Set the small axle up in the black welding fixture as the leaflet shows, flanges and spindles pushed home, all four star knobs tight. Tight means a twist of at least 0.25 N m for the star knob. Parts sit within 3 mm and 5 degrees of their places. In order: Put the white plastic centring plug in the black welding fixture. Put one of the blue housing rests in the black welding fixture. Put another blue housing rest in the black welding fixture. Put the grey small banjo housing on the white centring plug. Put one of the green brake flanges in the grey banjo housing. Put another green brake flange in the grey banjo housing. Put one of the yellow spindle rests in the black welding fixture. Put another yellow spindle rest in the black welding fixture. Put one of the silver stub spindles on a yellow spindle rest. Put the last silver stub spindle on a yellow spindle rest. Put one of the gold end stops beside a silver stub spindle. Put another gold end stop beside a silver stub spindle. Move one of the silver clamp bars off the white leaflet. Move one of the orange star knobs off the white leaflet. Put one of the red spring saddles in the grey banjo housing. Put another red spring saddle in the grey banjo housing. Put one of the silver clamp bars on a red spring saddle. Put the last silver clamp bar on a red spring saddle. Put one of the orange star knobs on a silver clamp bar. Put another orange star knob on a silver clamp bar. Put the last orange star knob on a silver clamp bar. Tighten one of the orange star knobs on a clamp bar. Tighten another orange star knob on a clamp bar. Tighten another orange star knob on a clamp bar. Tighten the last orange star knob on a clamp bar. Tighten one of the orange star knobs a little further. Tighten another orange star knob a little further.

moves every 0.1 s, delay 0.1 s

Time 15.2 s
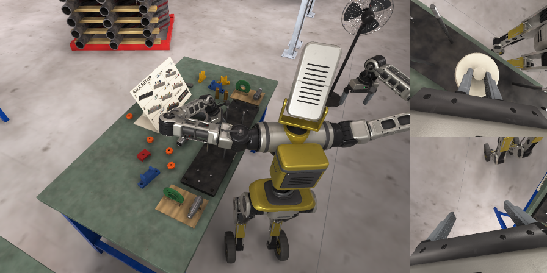C547 R683697486500600500400500495110e716658424 L533749494553585496494500400027e465686438

hold
L500506500
L500512499
L500512500
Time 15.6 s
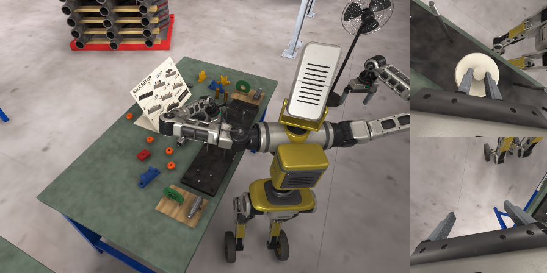C547 R683697486500600500400500495110e716658424 L533751494552585496494500400027e465686438

L499510500
hold
L500503499500500500517
hold
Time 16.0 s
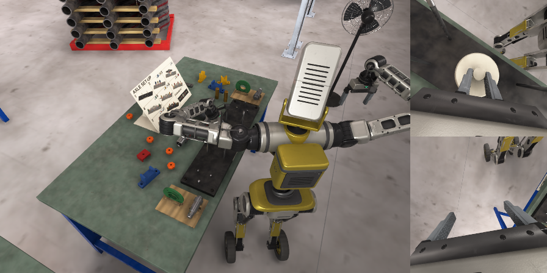C547 R683697486500600500400500495110e716658424 L533755494553585497494500400027e465687439

hold
L500501500
hold
hold
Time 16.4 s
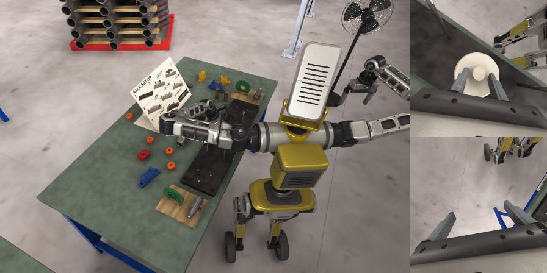C547 R683697486500600500400500495110e716658424 L533756494553585497494500400044e465687439

R500503504500509500500 L499497500
R500508509500519500500 L500494500
R500512515500529500500 L500490500
R500515519500538500500 L500488501
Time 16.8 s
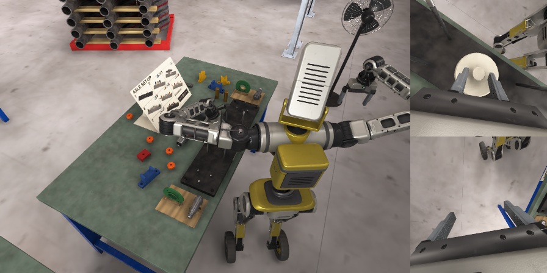C547 R683699488500600500401500515110e715657425 L533754494553585496494500400044e465687439

R499517521500542500500e488479512 L497486503500500503500
R499517521500543500500e487479514 L494484505501501505500
R500517521501543500500e487481516 L491485508502501507500
R500517521501543500500e486483518 L487488512501501509500
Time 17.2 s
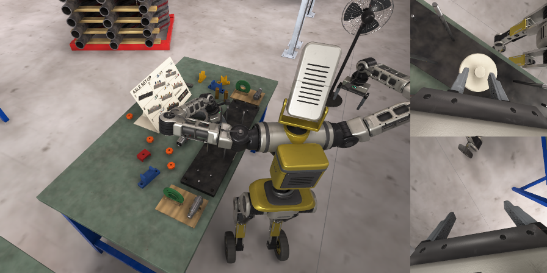C547 R683706498500600499429501571110e710648430 L531747495548588497493501400044e465686438

R500517521501543500500e485485520 L485490514501502510500
R499517521500543500500e485486521 L484491515501502510500
R500517521501543500500e488491523 L484491515502502510500
R500517521501544500500e493499523 L485491515502502510500
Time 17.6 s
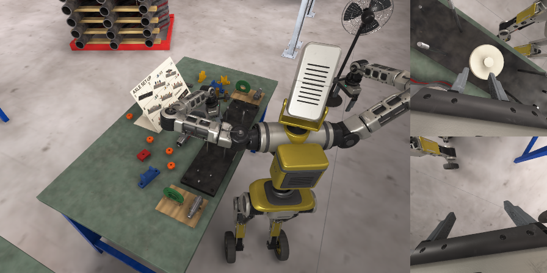C547 R682714507500600499488501599110e703641439 L524743502535594498490501400044e466683442

R500517521501544500500e497506523 L485491515501502510500
R499517521501543500500e497506523 L484492516501502510500
R499517521501543500500e497507523 L483492516501502510500
R500517521500543500500e497509523 L483493515501502510500
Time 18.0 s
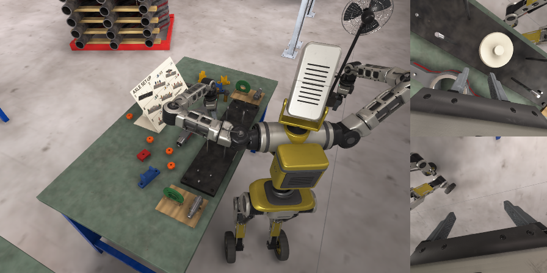C547 R682722516500600500552500585110e701641450 L517739508520598499487501401044e468679447

R500517521500543501500e498511522 L485493514501502509500
R499517521501543500500e497511521 L486493513501501508500
R499517521501543500500e497512520 L488493511501501507500
R499516520501541500500e498514519 L490495509501501507500
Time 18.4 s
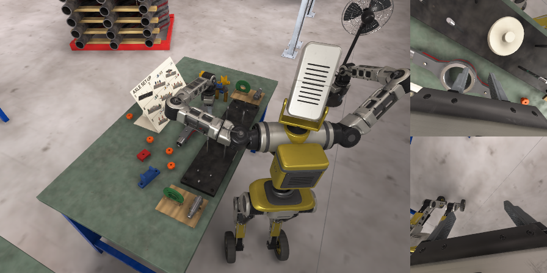C547 R682729525500600500594500535110e699646460 L510736514507600500485501401044e470676452

R500513516500533500500e499513515 L493496508501501505500
R501509511500523500500e497507511 L495497505500501503500
R500504505500512500500e497502505 L497498502
R500501501 Le501496500
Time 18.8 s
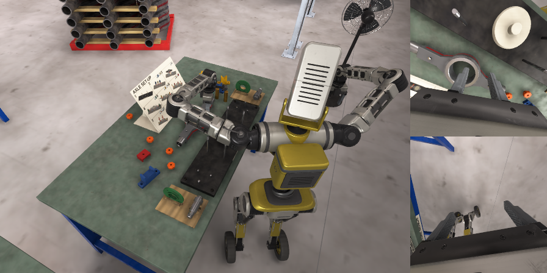C547 R682734532500600500600500492110e698651467 L508734517500600500483500401044e472675454

R500500500 L500500500
hold
B499500499
B491500490
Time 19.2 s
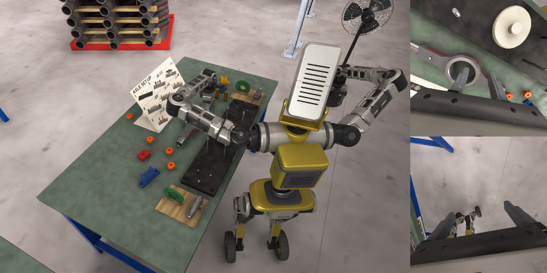C547 R682735532500600500600500491110e698651468 L507734517500600500483500401044e472674454

B477501474
R502499497 L501499498 B461501458
L501498498 B451502447
L501499499 B448503442
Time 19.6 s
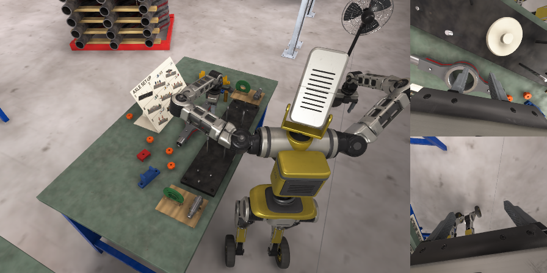C547 R693735511500600499598500482110e702651451 L518734513501600500474500404044e476674454

B451503445
B459502455
B473501470
B490500487
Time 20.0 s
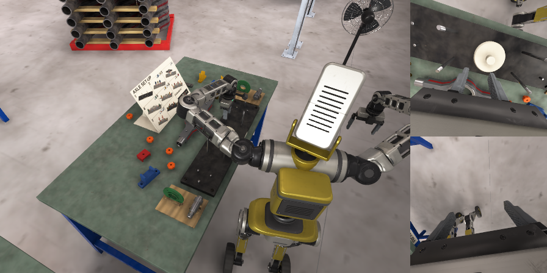C547 R707734474500600500594500467110e706651411 L534734503500600500459500409044e484674451

R499501504 L499501502 B508500490
L499501502 B524500477
R501502501 L501501502 B537499460
R502502500500501500500 B547497446
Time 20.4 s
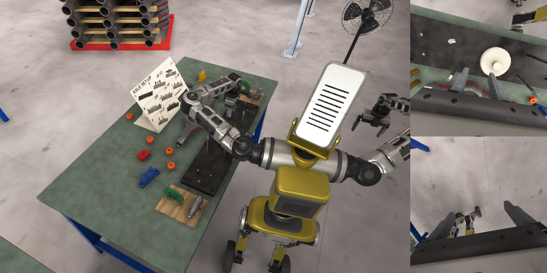C547 R712734472500600500592500461110e707651406 L542734511501600500454501411044e488674458

R502501500 L502500501 B553496438
L502500501 B556496435
B554497437
B548498443
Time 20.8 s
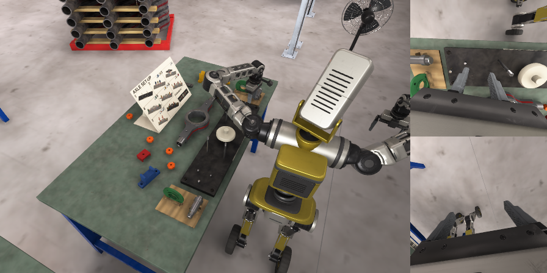C547 R736735470500600500583500444110e718651406 L576734541500600500438500422044e511674497

L499500499 B538498455
L498499499501500500500 B525499471
L498499499 B510500488
R498498500 L497499498 B501500501
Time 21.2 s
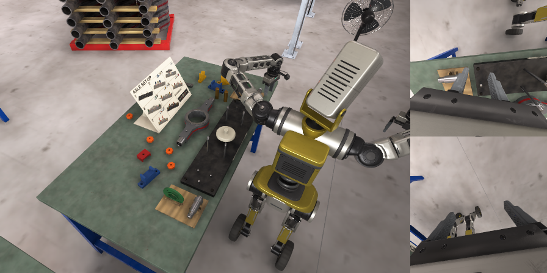C547 R750735467500600500575500434110e725651405 L600734556500600500429500430044e533674524

B500500509
R499500501 L500500500 B503500515
B505500522
R500500501500499500500 B507500528
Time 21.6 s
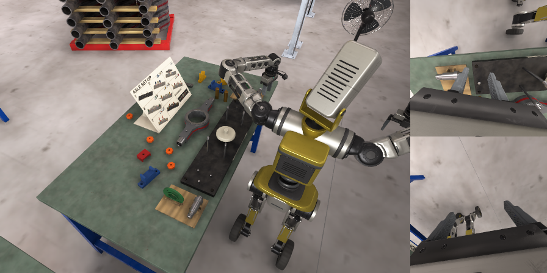C547 R748735472500600500577500437110e726651408 L595734556500600501431500427044e531674523

L498500500 B508500534
R500500501 B509500540
B510501546
B511501551
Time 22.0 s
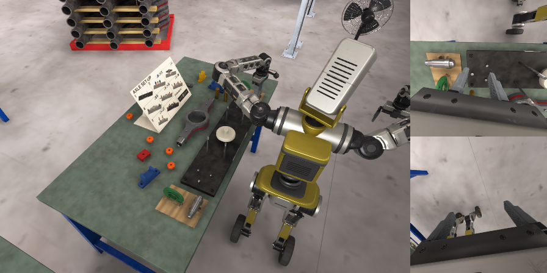C547 R743735491500600500585500447110e728651423 L581734557500600501440501420044e522674517

B512501556
B513500561
B514500565
R499500501 B514501569
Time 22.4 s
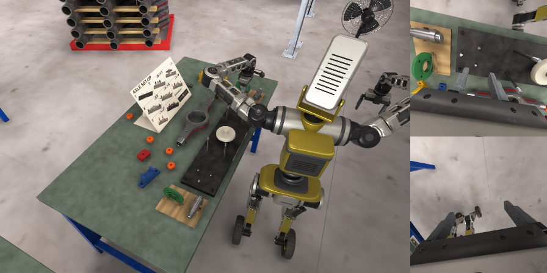C547 R729735522500600500594500465110e727651456 L556734554500600501458501409044e506674502

L499500499 B515502572
L499500499500499500500 B516501575
B517501578
B517501580
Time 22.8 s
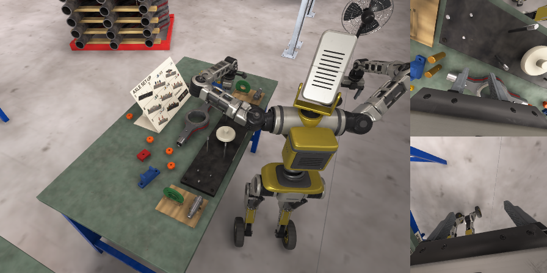C547 R708735550500600500599500484110e721651481 L533734546500600501477501403044e495674488

B517501582
B517501583
B517502583
B518502583
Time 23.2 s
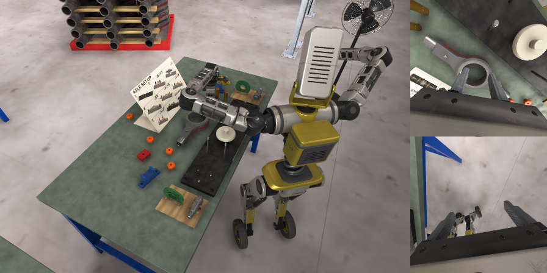C547 R675735578500600500600500510110e706651514 L507734530500600501503501400044e485674465

B518501582
B517501581
B516501580
B516501578
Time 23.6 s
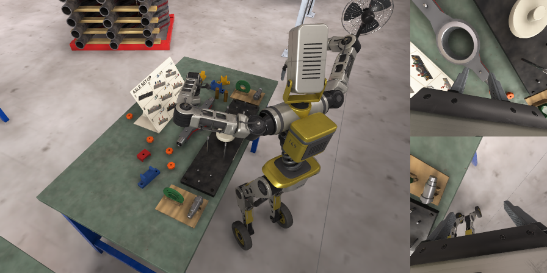C547 R636735597500600500594500535110e682651543 L486734508500600501528501404044e481674439

B516501575
B516501572
B515501569
B514501565
